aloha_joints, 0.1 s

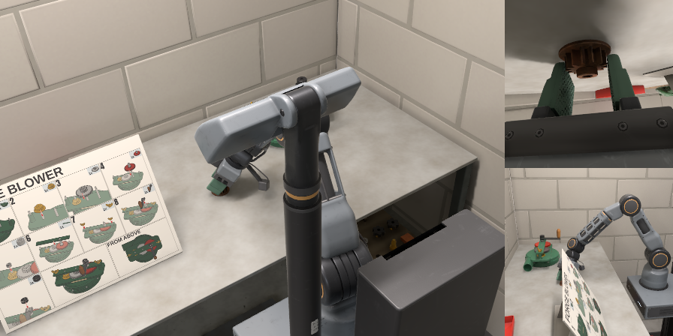R joints 8 25 110 54 36 83, 559 15 28, 39 42 -82, -72 69 0, 39. Torso joints 424. Base. Camera -547 501 1015, 69 -37 -62, -52 -85 -7
[0.147, 0.443, 1.916, 0.937, 0.621, 1.446, 0.42, 0.424, 0.000, 0.000, 0.000]

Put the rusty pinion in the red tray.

[0.147, 0.443, 1.916, 0.937, 0.621, 1.446, 0.30, 0.424, 0.000, 0.000, 0.000]
